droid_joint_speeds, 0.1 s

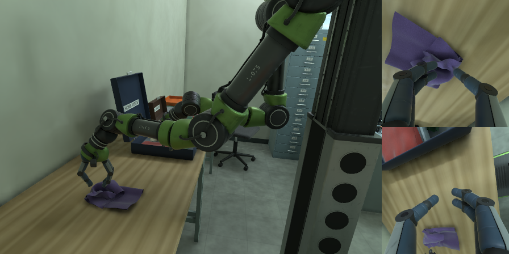R joints -15 -13 116 -30 -62 -148, 468 -191 947, 15 -14 -98, -96 23 -18, 25, tips 0 -22 146, 12 20 147, -12 20 147. L joints -18 24 65 -28 -58 -132, 655 80 893, 2 -2 -100, 93 36 1, 31, tips 0 24 146, 12 -23 147, -12 -23 147. Torso joints 745. Base. Camera 227 762 1356, 14 -94 -31, -99 -16 5

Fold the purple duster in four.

[-0.20, 0.07, -0.13, 0.07, 0.00, 0.14, 0.81, 0.000, 0.000, 0.000, 0.000, 0.000, 0.000, 0.000, 0.000, 0.000, 0.08, -0.36, 0.64, 0.36, 0.00, -0.54, 0.76, 0.000, 0.000, 0.000, 0.000, 0.000, 0.000, 0.000, 0.000, 0.000, 0.000, 0.000, 0.000, 0.00]
